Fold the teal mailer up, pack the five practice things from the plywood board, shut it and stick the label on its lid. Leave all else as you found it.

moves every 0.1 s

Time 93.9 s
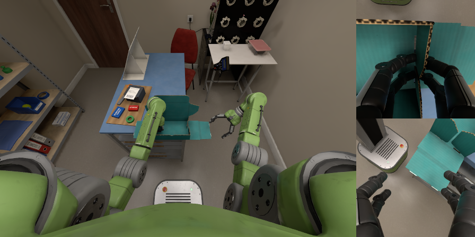C557 R569669337445581481442478578100t519442647i518558647m482558646r482442646e571616279 L469681342486599501401486499000t518508645i518496644m482495644r482507646e461625266 E500557

R515510491514490507500
R508511488516490506500
R504511487516490505500
R502512487516491505500
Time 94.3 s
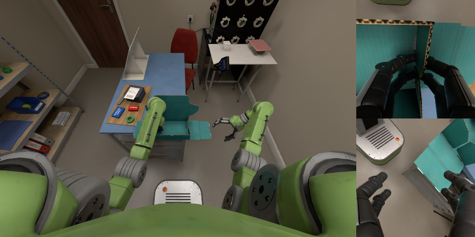C557 R572674333440579491434457562100t519442647i518558647m482558646r482442646e572623273 L469681342486599501401486499000t518508645i518496644m482495644r482507646e461625266 E500557

R503512487516491505500
R503512487516491506500
R503512486516491506500
R503512487516491506500
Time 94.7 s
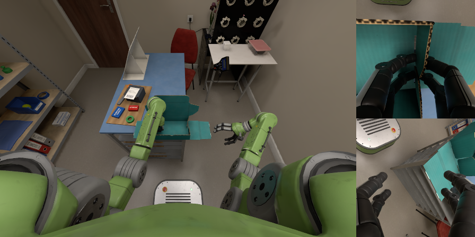C557 R574679328433575501432439541101t519442647i518558647m482558646r482442646e571631266 L469681342486599501401486499000t518508645i518496644m482495644r482507646e461625266 E500557

R503512487516491506500
R503512487516491506500
R503514487516492505500
R502519490514493505500
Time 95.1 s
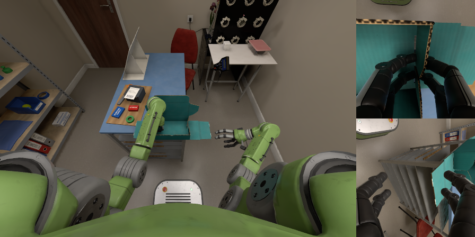C557 R575684323427568508434427518101t519442647i518558647m482558646r482442646e570636261 L469681342486599501401486499000t518508645i518496644m482495644r482507646e461625266 E500557

R500527493511494504500
R499537497507496502500 Lt501470480i499540468m499540469r499456464
R497543499503498500500
R497530500
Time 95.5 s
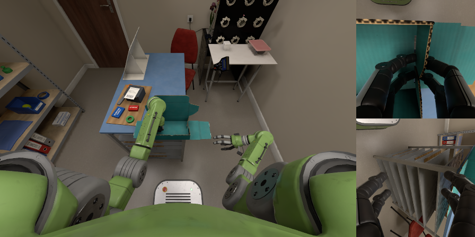C557 R574699322424564510437423508100t519442647i518558647m482558646r482442646e571642261 L469681342486599501401486499000t519508645i518496644m482495644r482507646e461625266 E500557

hold
hold
L499505497
Li499539468m499540469r499456464
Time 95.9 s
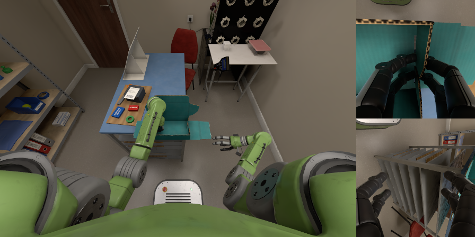C557 R574700323424564510436424508100t519442647i518558647m482558646r482442646e571643261 L469681342486599501401486499000t519508645i518496644m482495644r482507646e461625266 E500557

Li499539468m499540469r499456464
R495500500e499495500 Lt501474484i499535475m499535475r499460471
R488500500e494496496 Lt501477487i499531480m499531480r499464476
R481500499500501500500e489500492 Lt501480488i498528482m498528483r498467479
R479500499e487504490 Lt501481490i498526484m498526485r498469481
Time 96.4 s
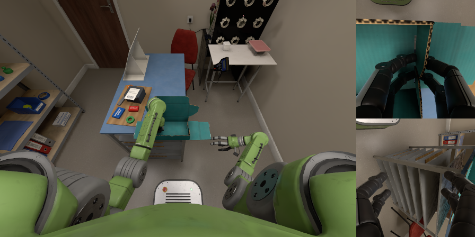C557 R570702323424564510436424509100t519442647i518558647m482558646r482442646e569644259 L469682342486599501401486499000t519508646i518496645m482495644r482507647e461625266 E500557

R483495500e490503492 Lt501482491i498524486m498524487r498471483
R491489500 Lt500483491i498523487m498523487r498472484
R494478501500499499500t500503500i500499500m500499500r500502500 Lt500483492i498522488m498522489r498473485
R493463504500497497500t500508500i500492501m500493500r500509501 Lt500484492i498521488m498521489r498473485
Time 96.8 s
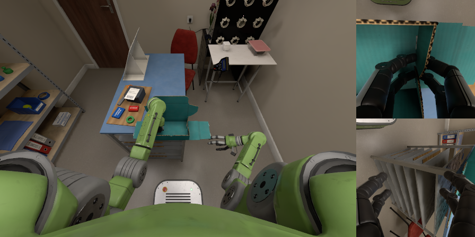C557 R566698323424565511436424509100t519442647i518558647m482554647r482442646e566644257 L468682342486599501401486499000t519509646i518496645m482495645r482507647e461625266 E500557

R488458505499496495500t500512500i500484501m500486500r500516501 Lt501484492i498521488m498521489r498474485
R484462505499495495500t500517500i500476500m500479499r500524500 Li498520489m498520490r498474486
R483468505499494495500t500514499r500519499 Li498520489m498520490r498474486
R483470505499494495500t500516498i500480497m500483497r500520497 Lt501485492i498520489m498520490r498474486
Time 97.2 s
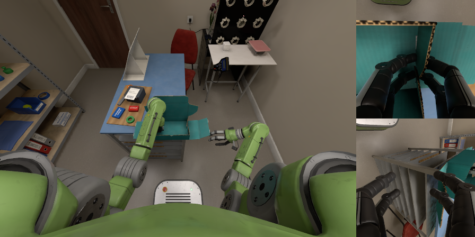C557 R562683325428569506431428505061t519460647i518537647m482532646r482464647e564639257 L469682342486599501401486499000t519509646i518496645m482495645r482507647e461625266 E500557

R481472507499494497500t500508499i500492498m500496499r500508498 Li498520489m498520490r498474486
R477475510500493501500t500492500i500511500m500519501r500487500 Li498520489m498520490r498475486
R474477513500492504500t500492501i500512501m500522502r500487501 Li498520489m498520490r498475486
R473478514500492505500m500521502r500489501 Li498520489m498520490r498475486
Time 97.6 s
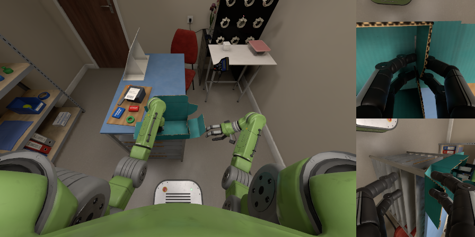C557 R554672328428570499431428499062t519460646i518538646m482538646r482462646e564634260 L469682342486599501401486499000t519509646i518496645m482495645r482508647e461625266 E500557

R474481513499493505500t500501500i500501500m500510500r500499500 Li498520489m498520490r498475487
R474485512499494506500t500502500 Li498520489m498520490r498475487
R473488511500495507500t500503500i500497500m500498500r500503500 Li498520489m498520490r498475487
R473490511500496508500i500498500m500495500 Li498520489m498519490r498475486
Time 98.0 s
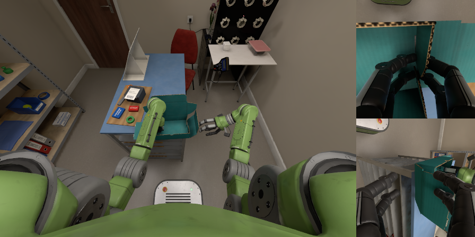C557 R543666333423563492437423493062t519461646i518539646m482542646r482461646e564631266 L469682342486599501401486499000t519509646i518496645m482495645r482508647e461625266 E500557

R471493511499496508500t500501500i500499500m500499500r500501500 Li498519489m498519490r498474486
R469496511499496507500t500505499i500492499m500495500r500508499 Li498519489m498518490r498474486
R468500510500498505500t500501500i500499500m500501501r500501500 Li498519490m498518491r498473486
R470504508500499501500 Li498518490m498517491r498473486
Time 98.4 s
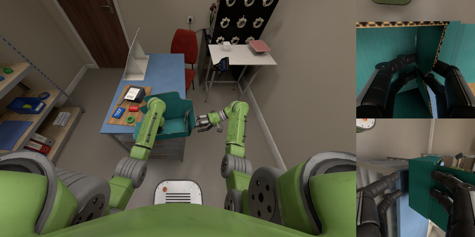C557 R531663337418555487446417491053t519465646i518534646m482533645r482466646e563631271 L469682342486599501401486499000t519510646i518496644m482496644r482510647e461625266 E500557

R474506506501500496500m500505502r500497501 Lt500484492i498518490m498517492r498472486
R480506504501500492500m500506502 Li498518490m498516492r498472485
R482508502501500489500m500509502 Li498518491m498516493r498472485
R482508501501500488500i500503501m500511503 Lt499483492i500518490m500518491
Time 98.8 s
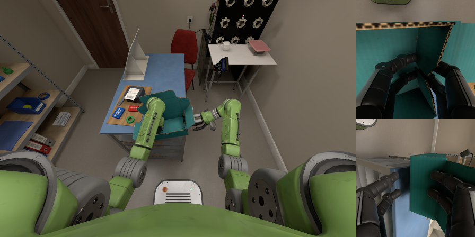C557 R524665340422561488440421490055t519463646i518534646m482530645r482463647e559633272 L468682342486599501401486499000t519511647i518497644m482497644r482512648e460625266 E500557

R481508500502500485500m500513503
R482509499502500482500i500505501m500514503
R483509499502500479500m500516503
R483508499502500478500i500507502m500518503
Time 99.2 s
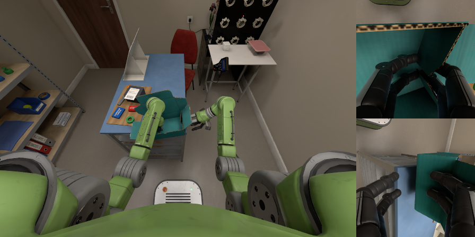C557 R521667341435575492426434488053t519463646i518533645m482528645r482463647e556633271 L467681342485599501401485499000t518513647i518498643m482500643r482515649e460625267 E500557

R483509499501500479500i500508502m500521503
R483511497501502480500i500510502m500523503
R483512497501503480500i500513503m500527503
R482512496501504480500i500516503m500530502
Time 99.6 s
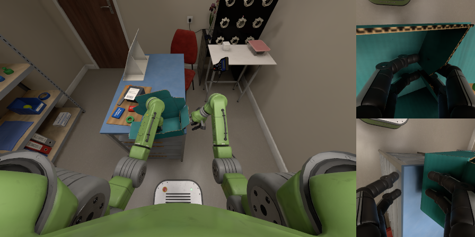C557 R520668341452588496413452489050t519463646i518530646m482527647r482463647e553633270 L466681342485599501401485499000t518515648i518499643m482502643r482518650e460625267 E500557

R482515496500504481500i500516502m500530501
R483517496499504482500i500516501m500530499
R484517497499504483500t500501500i500516500m500529498r500501500
R484517497499505483500i500517500m500529497 Li500515492m500509494r500463482
